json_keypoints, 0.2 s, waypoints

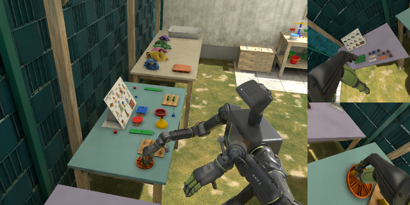R 540 -262 38, 13 2 -99, 98 13 13, 0, tips 14 40 124, 23 53 125, 7 55 126, -10 43 56, -22 41 51. L 393 340 471, 0 0 -100, -100 0 0, 96, tips 15 12 123, 21 -106 124, 4 -106 125, -13 -107 122, -28 -104 102. Base. Camera 679 1007 1282, -12 -85 -52, -99 12 2
{"right": {"points": [524.4, -264.5, 157.2, 529.8, -262.9, 36.9, 549.4, -260.3, 39.5], "thumb": [13.9, 40.2, 124.4], "index": [22.8, 52.8, 125.4], "middle": [7.0, 55.3, 125.7], "ring": [-10.0, 43.0, 55.7], "little": [-21.7, 41.4, 51.0]}, "left": {"points": [393.1, 340.7, 590.7, 334.8, 340.4, 470.8, 450.8, 340.5, 470.6], "thumb": [15.1, 12.0, 123.1], "index": [21.1, -105.7, 124.2], "middle": [4.0, -106.2, 125.3], "ring": [-12.5, -106.9, 121.5], "little": [-28.1, -104.4, 102.2]}, "base": [0.0, 0.0, 0.000]}

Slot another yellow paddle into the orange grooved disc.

{"right": {"points": [523.9, -264.5, 155.3, 529.2, -262.9, 35.0, 549.0, -260.2, 37.6], "thumb": [17.3, 57.2, 118.3], "index": [20.8, 42.5, 121.2], "middle": [5.5, 48.3, 121.7], "ring": [-10.1, 43.2, 55.4], "little": [-21.0, 40.6, 51.9]}, "left": {"points": [392.6, 340.5, 590.8, 334.4, 340.4, 470.9, 450.4, 340.4, 470.7]}, "base": [0.0, -0.2, 0.000]}
